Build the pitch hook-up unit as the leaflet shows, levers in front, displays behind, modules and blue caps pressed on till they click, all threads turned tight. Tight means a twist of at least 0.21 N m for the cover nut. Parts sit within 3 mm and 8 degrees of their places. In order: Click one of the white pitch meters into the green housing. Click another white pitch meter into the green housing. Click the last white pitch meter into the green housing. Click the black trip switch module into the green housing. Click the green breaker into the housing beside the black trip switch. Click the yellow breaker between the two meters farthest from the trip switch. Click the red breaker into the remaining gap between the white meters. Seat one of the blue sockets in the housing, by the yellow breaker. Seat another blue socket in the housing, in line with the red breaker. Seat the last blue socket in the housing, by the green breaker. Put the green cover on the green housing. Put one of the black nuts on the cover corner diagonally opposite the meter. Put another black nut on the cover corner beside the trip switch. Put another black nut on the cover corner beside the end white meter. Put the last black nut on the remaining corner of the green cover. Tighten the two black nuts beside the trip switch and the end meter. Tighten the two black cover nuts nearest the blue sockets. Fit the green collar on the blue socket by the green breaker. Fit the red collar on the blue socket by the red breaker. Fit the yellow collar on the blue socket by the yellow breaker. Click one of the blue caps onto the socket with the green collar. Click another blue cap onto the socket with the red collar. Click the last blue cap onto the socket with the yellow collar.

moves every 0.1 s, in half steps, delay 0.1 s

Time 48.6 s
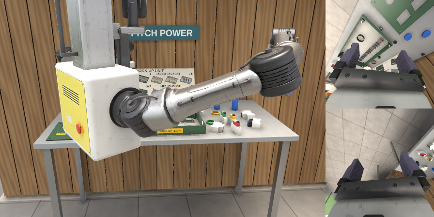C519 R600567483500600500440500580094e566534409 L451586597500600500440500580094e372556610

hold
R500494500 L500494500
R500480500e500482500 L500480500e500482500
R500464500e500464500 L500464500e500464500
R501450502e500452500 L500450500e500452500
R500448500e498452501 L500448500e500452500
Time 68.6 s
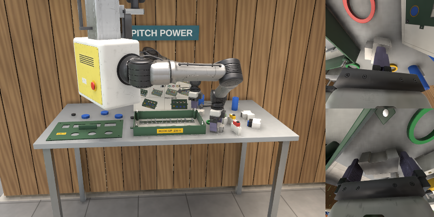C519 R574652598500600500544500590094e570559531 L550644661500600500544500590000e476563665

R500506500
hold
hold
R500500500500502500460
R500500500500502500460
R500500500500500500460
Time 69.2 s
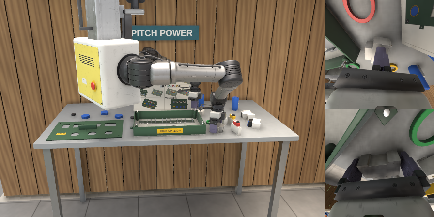C519 R574654598500600500545500589094e570561531 L550644661500600500544500590000e476563666

R500500500500500500460
R500500500500500500460
R500500500500500500490
R500500500500500500490
R500500500500500500490
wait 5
R500490500
R500476500
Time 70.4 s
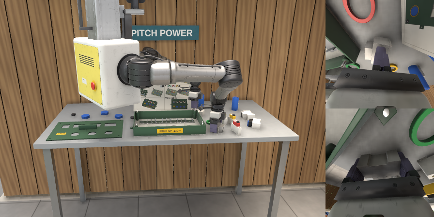C519 R574654598500600500545500589080e570561531 L550644661500600500544500590000e476563666

R501450502
R501428502
R500416500500498500500e503442479
R496414498501494502500e503446479
R485428495505478503500e504460471
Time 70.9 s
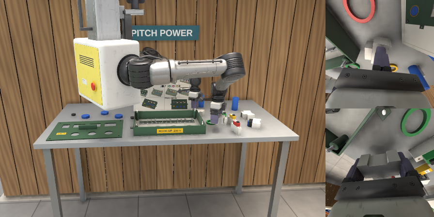C519 R574638598500600500544500590080e571553528 L550644661500600500544500590000e476563666

R474444491511462507500e505470462
R459470485515442508500
R448480482521428509500 L499498498
R441492480524420506500 L497488497
R441494480527418504500e504512446 L494474490497502497540
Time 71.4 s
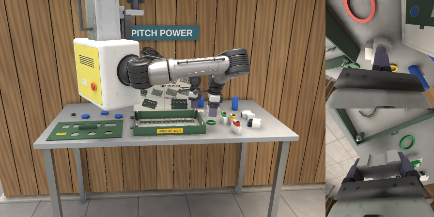C519 R562628594490599513492486599080e572548514 L550643661500600500544500590000e476562666

R441494480530418501500e503512448 L480458470492508494540
R441492480533420498500e502514446 L465446446485512489540
R441492480535420494500e500520448 L450444419480516483540
R441494480536422493500e498520454 L438448403475520477540
R439494478539422490500e497518456 L431450394474522475540
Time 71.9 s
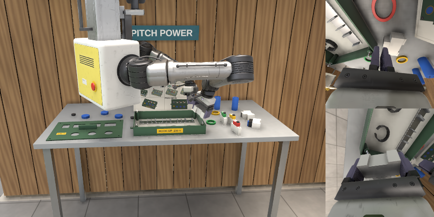C519 R549626590479594528435465567080e572551504 L542632648510599489552504585012e468554674

R439492478539424488500 L430450389472522474540
R442492478541426484500 L432450389472520474534e446486532
R442492478544428481500 L431450391474520472500e450488527
R441492480546430480500 L431448391475520471500e456492522
R441492480547432478500 L431452391477520470500e465504517
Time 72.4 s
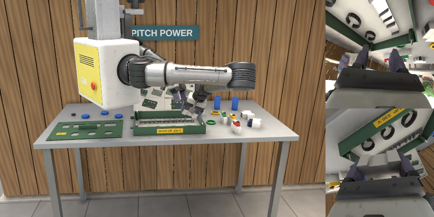C519 R532624584466583545406467491080e571557490 L522618618530588462570507571060e450548685

R443492480549434477500 L434452391477518470500e475512514
R449500480547440476500 L440458396478516471500e487524509
R459516482539454478500 L459480409482514476500e504540502
R470528489527470485500 L482502423489510483500
R485530495515484493500 L505522444494504490500
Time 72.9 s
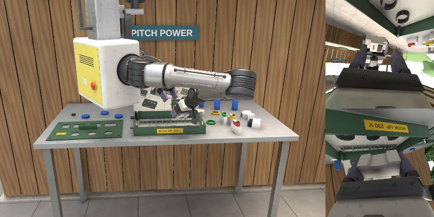C519 R520625579458572555418495443080e570561484 L510610595542573446579501561060e447552687

R496526498 L517530462
R500514500 L514524480
R500504500 L509514489
hold
L502502499
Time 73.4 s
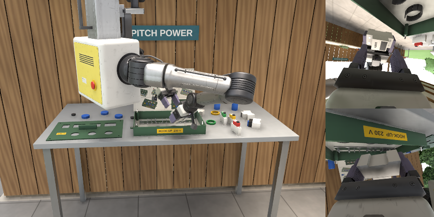C519 R519630579457571556420499440080e569564485 L512615588543571444579500561060e454563683

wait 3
L502502499
L503506495
L507512489500500503500
L508518485
L511522482
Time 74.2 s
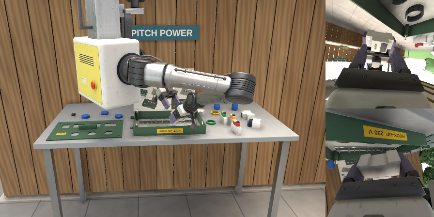C519 R519630579457571556420499440080e569564485 L513617587543571444579500561060e455564682

L513524481
L513524481
L513522481
L511516488
L506510492
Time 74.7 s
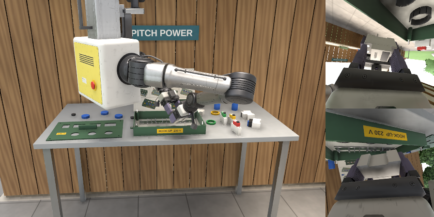C519 R519630579457571556420499440080e569564485 L516623582542571444579501561060e460570678

hold
hold
L501500502500500500460
L501500502500500500460
L500500500500500500460
hold
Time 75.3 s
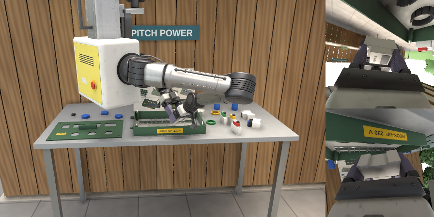C519 R519630579457571556420499440080e569564485 L517624581542571444579501561059e461571677

L500500500500500500460
L500500500500500500460
L500500500500500500490
L500500500500500500490
L499500498500500500490
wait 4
R501500502500500500514
hold
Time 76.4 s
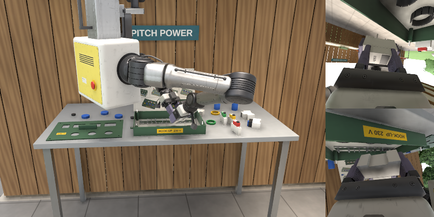C519 R519630579457571556420499439080e569564485 L517624581543571444579500561045e461572677

hold
hold
L503498500
hold
R502498496 L500496503
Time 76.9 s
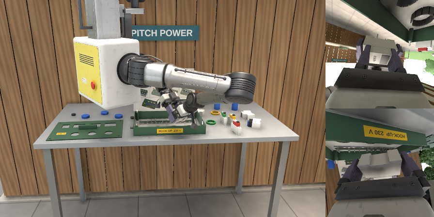C519 R519630579457571556420500439094e569564485 L517624581542571444579501561045e461572677

R505492493 L495494504
R510484487 L494490508
R517474480 L492484515500500503500
R529468481496500495500 L492484528502494512500
R540466495488500489500 L492490543505484522500
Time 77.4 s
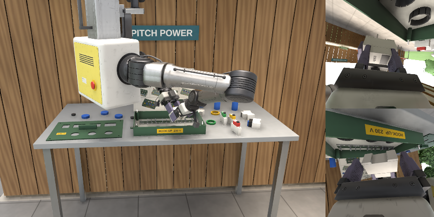C519 R521626576457571556420500440094e568562481 L516622583541572444579502561045e459569678

R554472520476500481500 L495502562510470536500
R566482547464500473500e523446586 L499514579515458548500e496448508
R578490567456500467500e524434627 L503520590520446554500e506450498
R584492578449500462500 L505520595524440556500e510454497
R582494578449500462500 L504522594528436552500
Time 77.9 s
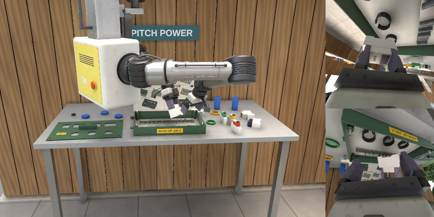C519 R538621585475591533420500439094e571550494 L515624601526590466549518585045e458558681

R574494571453500464500 L502522592530436545500
R558494556463500471500 L502522582530442538500
R538496539475500479500 L500522565526452528500
R522498520487500488500 L501522544520468517500
L500522521511484509500
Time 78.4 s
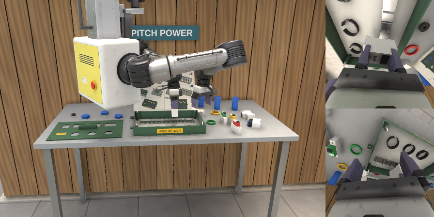C519 R552619600499600501420499439094e570540525 L516630622503600497497503600045e462552678

L501516507
L501506502502498499500
L501500502e502492499
L500500500500500500500
hold
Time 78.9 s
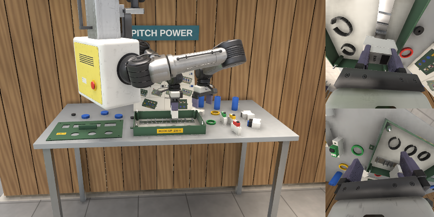C519 R553619600500600500420500439094e569539527 L516632624501600500493500600045e464552677

hold
L500498500
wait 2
L500504500
L500512500
L500522500
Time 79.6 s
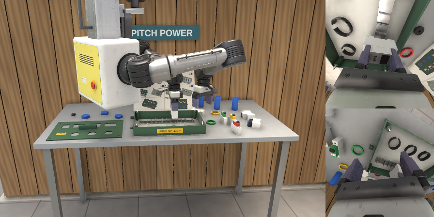C519 R553619600500600500420500439094e569539527 L516633624500600500493500600045e464552677

L501528502
L500532500
L500532500500500503500
L500530500
L500528500500500500500
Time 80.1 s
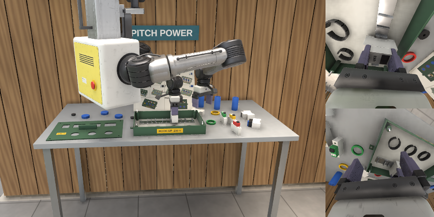C519 R553619600500600500420500439094e569539527 L516641624499600500493500600045e465558676

L500520500
L501518502
L501510502
L501504502
L501498502
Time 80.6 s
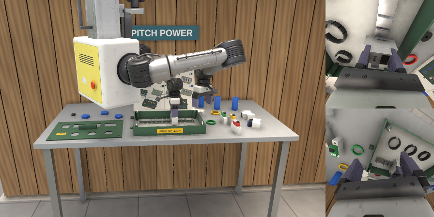C519 R553619600500600500420500439094e569539527 L516642624499600500493500600045e465559676

L501494502
hold
hold
L501494502500500500513
hold
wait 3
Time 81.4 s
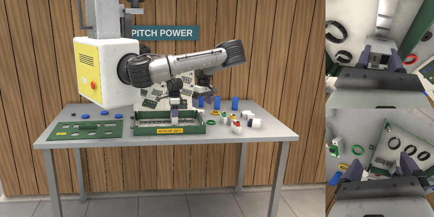C519 R553619600500600500420500439094e569539527 L516642624499600500493500600048e465559676

hold
hold
hold
L500496500
L500484500e502486499
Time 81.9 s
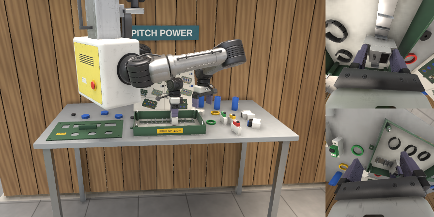C519 R553619600500600500420500439094e569539527 L516641624499600500493500600058e465559676

L503470503500504500500e500472503
L509458508499514498500
R500502500 L520460517500530500536
L534466531500552500500
L548482544500570500500
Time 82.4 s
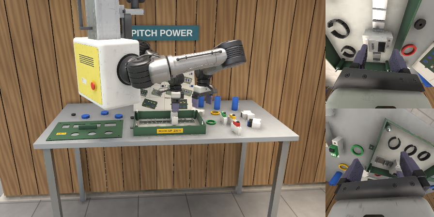C519 R553619600500600500420500439094e569539527 L518633627500600500508500600058e464553677

L553494550500580500500
L557500551500584500500e512508492
L557502551499586498500e513510491
L560500552499588498500e517510489
L557504554502588499500e515516484
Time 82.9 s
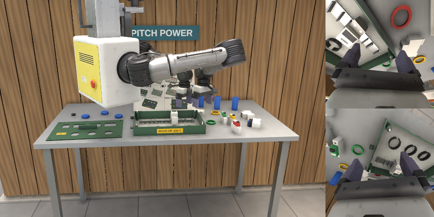C519 R553619600500600500420500439094e569539527 L533631639500600499572501569094e466553675

L557498551502588499500e521514482
L558500553502588499500e524520479
L558500553499586498500e523522478
L555502550500586500500e528520471
L550510547502578499500
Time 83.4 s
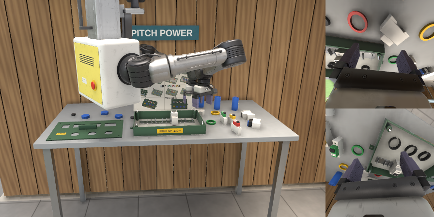C519 R553619600500600500420500439094e569539527 L547632653499600499600501499094e471558671

L541526536502564499500
L526540525502542499500
L515548511502522499500
L507542505502510499500
L501526502
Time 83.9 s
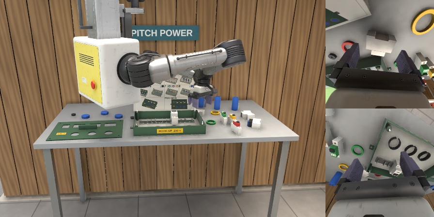C519 R553619600500600500420500439094e569539527 L555640660500600500591500458094e478567663

L500512503500500500500
hold
hold
L502500499
hold
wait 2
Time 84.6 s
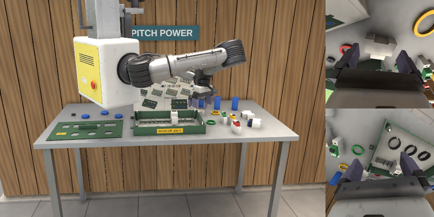C519 R553619600500600500420500439094e569539527 L555642660500600500591500458094e478569662

L500506500
L500514500
L500528500499502498500
L502536499
L502542499500502500500
L502538499
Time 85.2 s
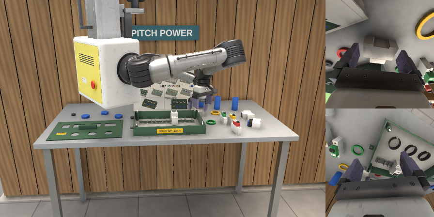C519 R553619600500600500420500439094e569539527 L556647660500600500590500457094e479573660

L500530500
L498518501
L500508500
hold
hold
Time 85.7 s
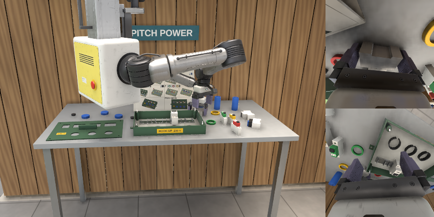C519 R553619600500600500420500439094e569539527 L556654660500600500590500457094e480577657

L500500500500500500460
L498500501500500500460
L500500500500500500460
L500500500500500500460
L500500500500500500460
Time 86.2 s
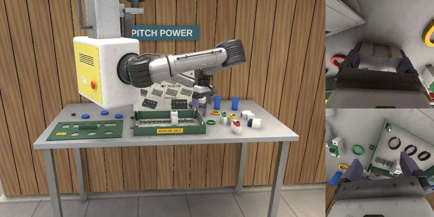C519 R553619600500600500420500439094e569539527 L556654660500600500590500457080e480577657

L500500500500500500490e503492500
L500500500500500500490
L500500500500500500490
hold
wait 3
L500490500
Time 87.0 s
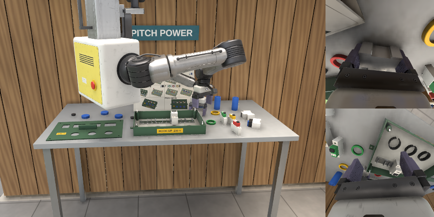C519 R553619600500600500420500439094e569539527 L556654660500600500590500457080e480576657

R498500501500502500500 L500476500
R490496506507508499500 L501450502
R476492512516516500466 L500432500
R454484523531532500500 L493420495496498501500
R432478534545546501500e501490489 L480422486486494502500
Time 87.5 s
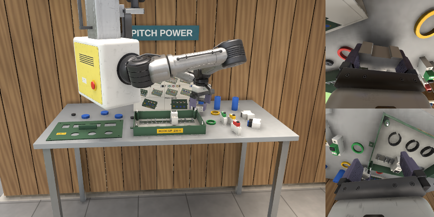C519 R550618602501600508416505446094e570539526 L556643660500600500590500457080e479571661

R414472541556554505500e507524484 L454438468468488506500
R408470546562556511500e513582481 L429456450452482512500e440488559
R408470546564556519500e511608488 L405474434438478516500e424512565
R417472547562552524500 L393482423430476520500e411534562
R435488550552540521500 L397488425431476524500e414550550
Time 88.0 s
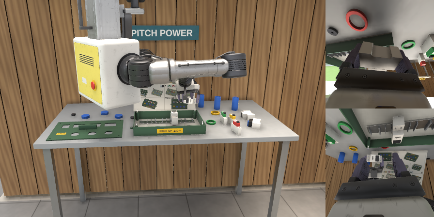C519 R526610614508581558400509502060e571555524 L537630646494591458596494474080e461567678

R456508550537528516500 L412490436440480522500e428548535
R481526545519514510500 L440496457457488518500e449538520
R497532539 L465500474475494511500e474522509
R505526527 L487502488488498505500
R504514515502500499500
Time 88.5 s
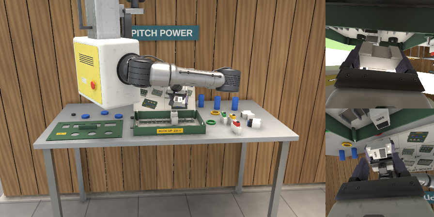C519 R520614624510571570401499515060e569568530 L523629636489572431599500485080e450575683

R501508507
hold
hold
hold
hold
R501502502
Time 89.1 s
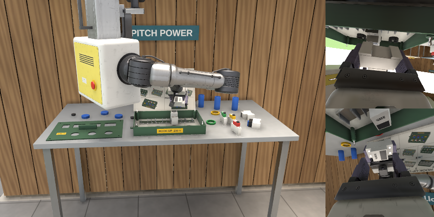C519 R521616625510571570401500515060e568570532 L522630636489571430599500485080e450575683

R501504504
R503508510
R503512516
R504518520
R505522525
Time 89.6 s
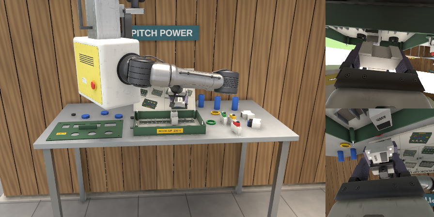C519 R521618628510571570401500515060e568571533 L522630636489571430599500485080e450575683

R504522523
R502520521
R503516516
R503510510
R501504504
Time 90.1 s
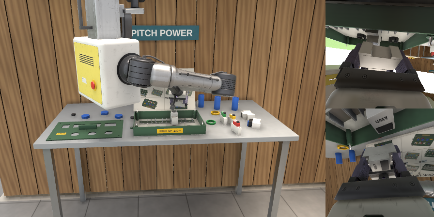C519 R522623633510571570401500515060e566574537 L522630636489571430599500485080e450575683

hold
hold
R500500500500500500460
R500500500500500500460
R500500500500500500460
R500500500500500500460
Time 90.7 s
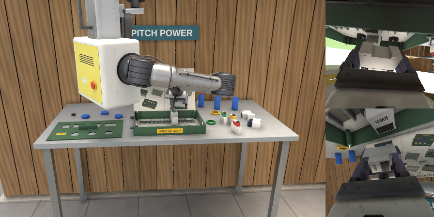C519 R522623633510571570401500515054e566575537 L522630636489571430599500485080e450575683

R500500500500500500460
R503500500500502500490
R503500500500502500490
R503500500500500500490
hold
hold
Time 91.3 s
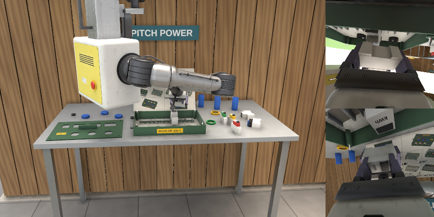C519 R522623633510571570401500515045e566575537 L523630636489571430599500485080e450575683

hold
hold
L497500500500500500514
hold
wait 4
R499496498 L501496504
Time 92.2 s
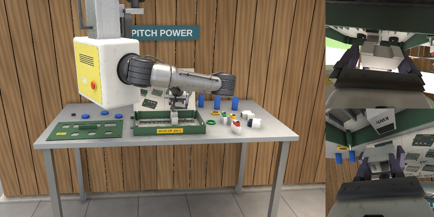C519 R522623633510571570401500515045e566575537 L522630636489571430599500485094e450575683

R499494496 L502492509
R499490490500502500500 L503482519
R498484486498502501500 L503470531
R503482482495508510500 L496464545510500497500
R509486482488520520500e506482492 L484466555526500496500
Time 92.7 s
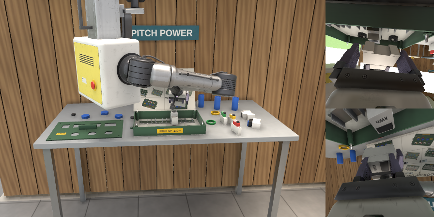C519 R522622631511571570401499516045e566574536 L523626640489571430599500485094e449574684

R518498484479534531500 L465474561545500494500
R526508491471548540500 L448484568565500490500e448418531
R530514493465558545500 L438490569575500489500e442416528
R532514494464566544500 L439490565573500490500
R533512493461570538500 L450490553560500491500
